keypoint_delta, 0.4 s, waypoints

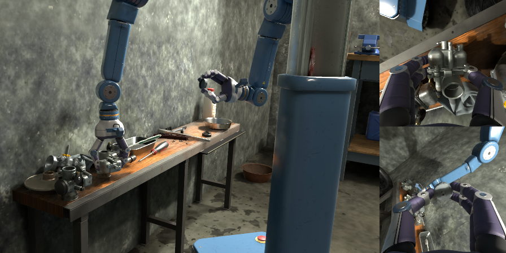R 58 157 1287, -83 -20 -51, -12 -84 52, 28, tips 0 -23 145, 12 22 146, -12 21 146. L -234 414 1169, 5 100 -6, -82 1 -57, 52, tips 0 43 145, 12 -28 147, -12 -24 146. Camera 460, 1 23 97, 100 -5 0

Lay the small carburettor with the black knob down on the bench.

R500500500499487508502512492t500528488i500479492m500480492 L499504500512501508489501492t500470493i500525492m500520493
